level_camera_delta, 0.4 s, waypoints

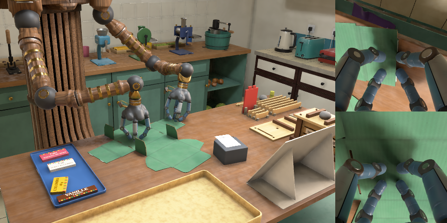R -146 786 1521, -1 100 0, 100 1 7, 35, tips 0 -27 179, 27 0 179, 0 27 179, -27 0 179. L 64 784 1755, -18 96 -21, -8 19 98, 34, tips 0 26 178, 28 0 179, 0 -28 178, -27 0 179. Base. Camera 807, 1 39 92, 100 -2 0

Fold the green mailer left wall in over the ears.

R500513500500500499506t500497502i504499502m499502502r496500501 L496500494486500512502t500501501i500500500m500500500r499500500 B500500500
